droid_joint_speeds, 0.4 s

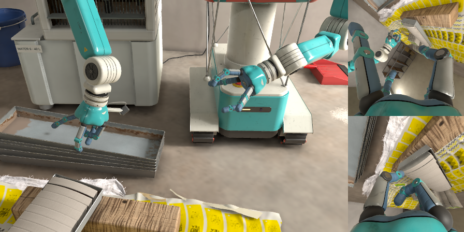R joints 75 71 -97 82 55 -45 70, 513 -509 232, 15 -30 -94, 95 -22 22, 29, tips 0 -14 124, -17 0 79, 0 28 123, -97 0 108. L joints 33 -1 -36 89 -137 36 126, 439 -149 340, 31 -88 -37, 2 40 -92, 71, tips 0 43 123, 93 0 111, 0 -42 123, -94 0 110. Torso joints 24. Camera 1181 -248 767, -83 -3 -55, -3 100 0

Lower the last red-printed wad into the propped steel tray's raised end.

[0.02, 0.19, 0.03, 0.46, -0.19, -0.20, 0.26, 0.77, 0.000, 0.000, 0.000, 0.000, 0.000, 0.000, 0.000, 0.000, 0.000, 0.000, 0.000, 0.000, 0.00, 0.00, 0.00, 0.00, 0.00, 0.00, 0.00, 0.43, 0.000, 0.000, 0.000, 0.000, 0.000, 0.000, 0.000, 0.000, 0.000, 0.000, 0.000, 0.000, 0.000]
